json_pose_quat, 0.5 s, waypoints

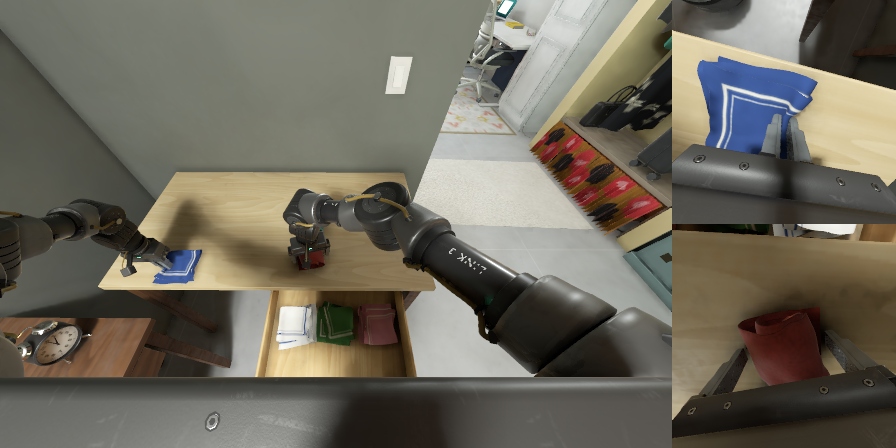R 531 91 796, 10 3 -99, -26 97 0, 108. L 493 595 794, 4 -6 -100, 0 100 -6, 10. Base. Head 0 52. Camera 124 0 1503, 61 0 -79, 0 -100 0
{"right": {"position": [0.531, 0.091, 0.796], "rotation": [0.054, -0.130, 0.990, 0.006], "gripper": 0.108}, "left": {"position": [0.493, 0.595, 0.794], "rotation": [0.018, -0.002, 0.999, -0.030], "gripper": 0.010}, "base": [0.000, 0.000, 0.000], "head": [0.000, 0.909]}

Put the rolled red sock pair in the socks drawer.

{"right": {"position": [0.531, 0.092, 0.794], "gripper": 0.105}, "left": {"position": [0.493, 0.593, 0.791], "rotation": [0.017, -0.002, 0.999, -0.030], "gripper": 0.005}}
